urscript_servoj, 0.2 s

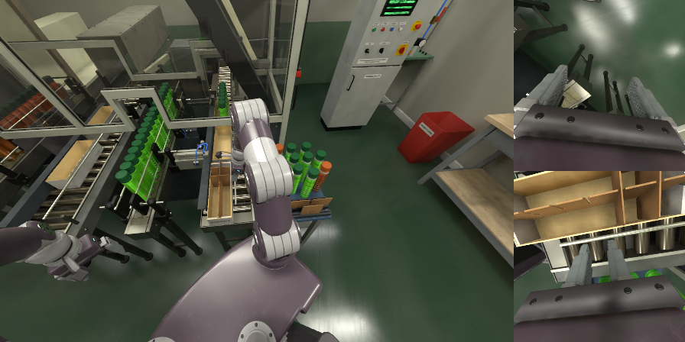R joints 29 31 29 93 31 28 73, 441 -336 204, 16 18 -97, 78 -63 1, 28. L joints 4 16 18 109 0 37 -4, 411 214 309, 0 0 -100, 0 100 0, 94. Torso joints 843. Base. Head -45 52. Camera -4 -54 907, 43 -43 -79, -71 -71 0
servoj([0.4976, 0.5457, 0.5010, 1.6197, 0.5333, 0.4812, 1.2787]) # right
rq_move(180) # right
servoj([0.0721, 0.2721, 0.3116, 1.9072, 0.0007, 0.6520, -0.0727]) # left
rq_move(0) # left
set_torso([0.843])
set_base([0.000, 0.000, 0.0000])
set_head([-0.7846, 0.9070])

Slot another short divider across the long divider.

servoj([0.5851, 0.4313, 0.5825, 1.7521, 0.5598, 0.4173, 1.1501]) # right
servoj([0.0720, 0.2725, 0.3117, 1.9069, 0.0004, 0.6510, -0.0725]) # left
set_base([0.000, 0.000, 0.0006])
